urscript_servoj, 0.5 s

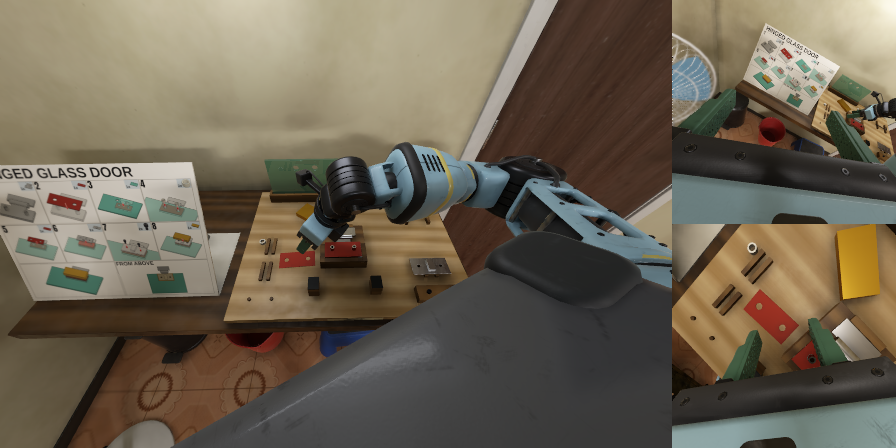R joints 91 46 -76 124 -119 78 44, 472 -130 957, 37 25 -90, 54 -84 -1, 57. L joints 134 144 -42 138 -43 74 5, 165 424 1287, 91 -19 -37, -15 -98 14, 110. Torso joints 452. Base. Head -27 48. Camera 157 -36 1365, 60 -30 -74, -45 -89 0
servoj([1.5958, 0.7963, -1.3244, 2.1557, -2.0788, 1.3544, 0.7676]) # right
rq_move(122) # right
servoj([2.3317, 2.5198, -0.7334, 2.4162, -0.7437, 1.2877, 0.0939]) # left
rq_move(0) # left
set_torso([0.452])
set_base([0.000, 0.000, 0.0000])
set_head([-0.4703, 0.8361])

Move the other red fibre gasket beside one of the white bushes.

servoj([1.6093, 0.7423, -1.3206, 1.9950, -1.8504, 1.2133, 0.1550]) # right
set_base([0.000, 0.000, -0.0001])
set_head([-0.4682, 0.8360])
